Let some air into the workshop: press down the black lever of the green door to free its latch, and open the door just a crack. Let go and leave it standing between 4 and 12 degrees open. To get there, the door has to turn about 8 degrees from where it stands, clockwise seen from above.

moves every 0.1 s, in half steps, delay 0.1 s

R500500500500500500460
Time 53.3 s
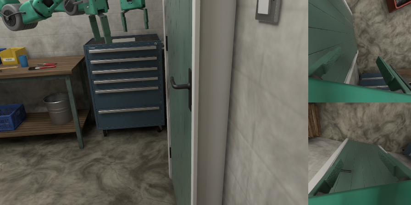C523 R454533478510599505450501586104e368509510 L479534559506599487407510536104e396502609

R509504496499496498460
R524508490497488497460
R542514481493478494500
R557518476492470490500
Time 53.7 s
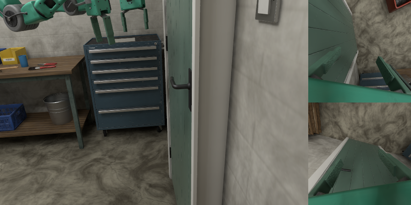C523 R457535477511599504444503583103e370510509 L479534559506599487407510536104e396502609

R563522474489466489460
R563524474489466489460
R564524476489466489460
R562522477488466487500
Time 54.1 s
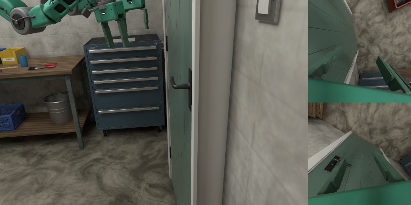C523 R470539472517598501427512567071e378513506 L479534559506599487407510536104e396502609

R561522479490466487500
R559524480491466489500
R557522481489466489500
R556522484488466487500
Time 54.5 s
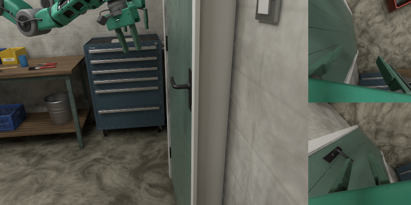C523 R483544467525597499414523545044e384515503 L479534559506599487407510536104e396502609

R555522486488464487500
R552522485489464489500
R550522486491466489500
R549522488491466489500
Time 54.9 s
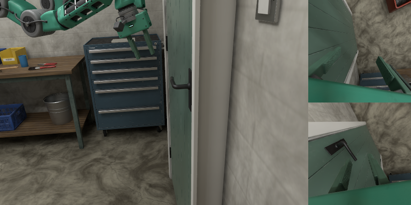C523 R494549464532595499407532520044e390515501 L479534559506599487407510536104e396502609

R542520491491470489500
R534516493492476490500
R520510496496484495500
hold
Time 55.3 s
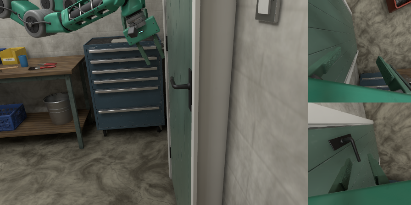C523 R502553462538592501408538499044e393516499 L479534559506599487407510536104e396502609

R504500498
hold
hold
R508506510
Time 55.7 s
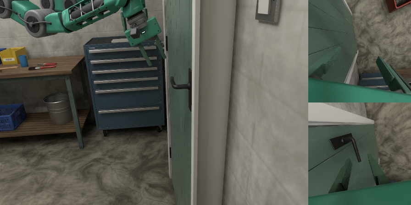C523 R503553462539592502408539498044e394515498 L479534559506599487407510536104e396502609

R519518525
R532534536
R539548536499502498500
R541558526
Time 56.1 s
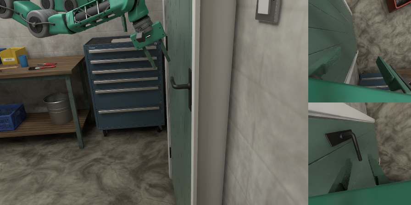C523 R508558468539592501408539498044e396516499 L479534559506599487407510536104e396502609

R538566519
R532564510
R525554503500500500460
R517540499500500500460
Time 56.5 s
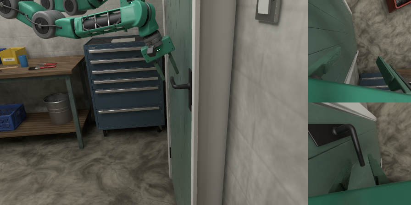C523 R515572471539592501408539498044e400517500 L479534559506599487407510536104e396502609

R511524500499500498460
R504514500
R500506500500500500500
R502500499500500500460
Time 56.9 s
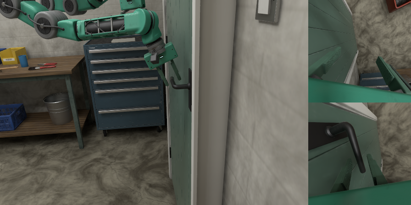C523 R517576471539592501408539498036e402517499 L479534559506599487407510536104e396502609

hold
hold
hold
hold
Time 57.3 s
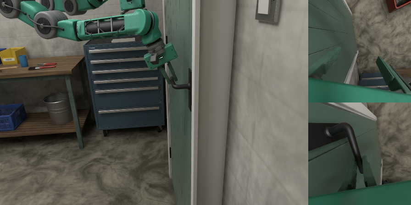C523 R517577471539592501408539499016e402517499 L479534559506599487407510536104e396502609

hold
hold
R504504498489498500500
R502512495476498499500
R503518490467498498500
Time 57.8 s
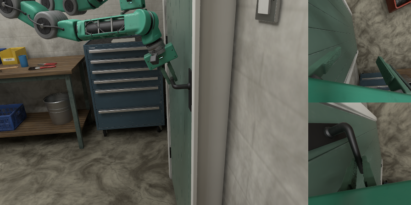C523 R517577471539592499408539498016e402518500 L479534559506599487407510536104e396502609

R504520488461498499500
R505522485459498500500
R503520481459498500500
R504518479459496500500
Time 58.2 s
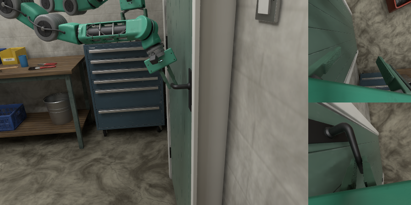C523 R517582469540588475408538489016e400520504 L479534559506599487407510536104e396502609

R504518477459496500500
R504514477463496500500
R502510480468498500500
R498504484477498501500
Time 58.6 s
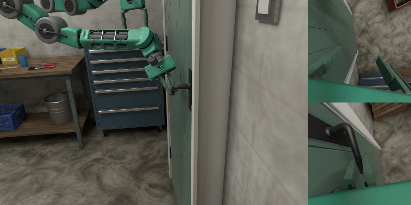C523 R517586465541577452409535478016e399523507 L479534560506599487407510536104e396502609

R489500489486500502500
R471498492494504502500
R457498496500506504500
R447494502510508504500
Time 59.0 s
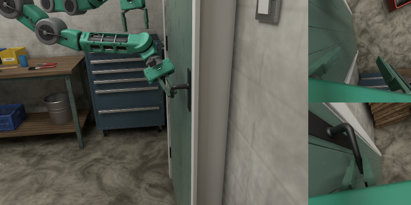C523 R516587464542572444409534476016e396524508 L479534560506599487407510535104e396502609

R448488510523506504500
R455482516533506502500
R460480519537504500500
R466480516537504500500
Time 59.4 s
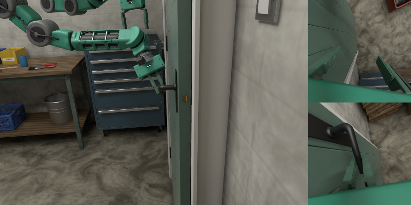C523 R505585467538580454408536487016e388525508 L479534559506599487407510536104e396502609

R467480516537504500500
R471482514532502500500
R477484512530500499500
R482486509525500498500
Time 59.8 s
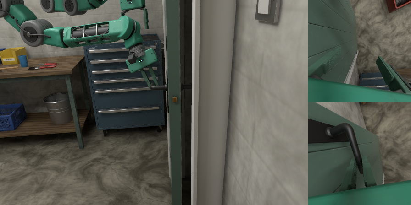C523 R499580471537589475408539502016e383525507 L479534559506599487407510536104e396502609

R486488508522500500500
R490490506517498499500
R492494506513498499500
R495496504511498500500
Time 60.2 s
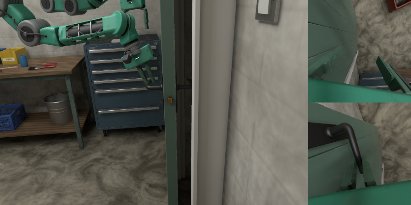C523 R496577472538592489409539509016e381524506 L479534559506599487407510536104e396502609

R497498503
R499498503504496500500
hold
hold
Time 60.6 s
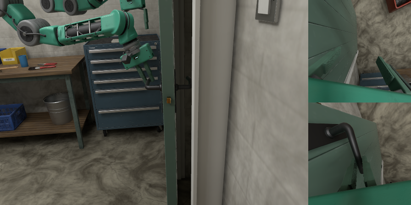C523 R496577473538592493409539511016e381524506 L479534559506599487407510536104e396502609

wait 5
R502498504502498499528
hold
hold
hold
R498498501500498500500
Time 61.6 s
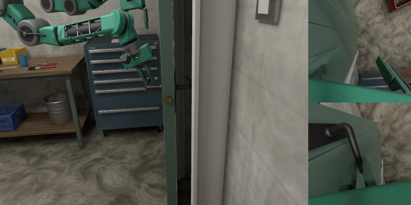C523 R496576473538592494409539511018e382524506 L479534559506599487407510536104e396502609

R497500499
hold
hold
R494490500
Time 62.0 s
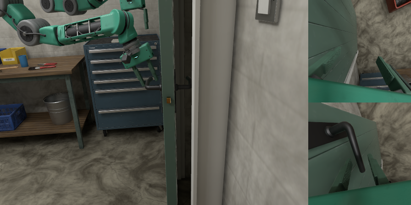C523 R496576473538592495408539511044e382524506 L479534559506599487407510536104e396502609

R484472502
R469450504
R452436504
R436432507
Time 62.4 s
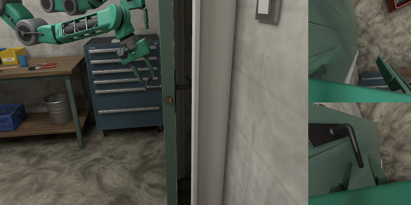C523 R492570474539592495408539511044e379524507 L479534559506599487407510536104e396502609

R424440510
R415450509
R411460509
R417472508
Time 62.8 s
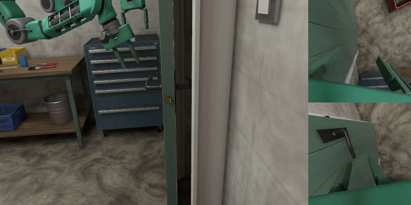C523 R477557475539592495409539511044e366522511 L479534559506599487407510536104e397502609

R429482507
R452490504
hold
hold
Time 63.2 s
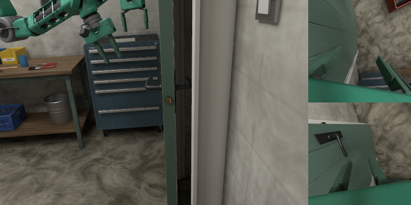C523 R462553476539592495409539511044e354520516 L479534559505599487407510536104e397502609

R500502500
hold
hold
hold
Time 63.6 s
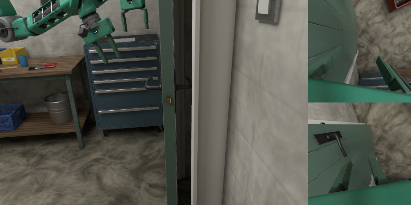C523 R462553477538592495408539511044e354520516 L479534559506599487407510536104e396502609

hold
hold
hold
hold
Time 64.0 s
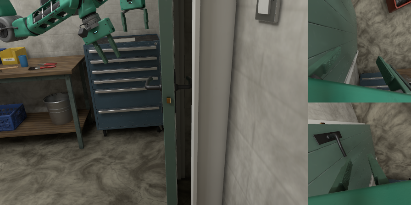C523 R462553477538592495408539511044e354520516 L479534559506599487407510536104e396502609

hold
hold
hold
hold
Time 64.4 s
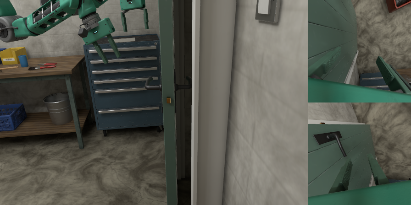C523 R462553477538592495408539511044e354520516 L479534559506599487407510536104e396502609

done
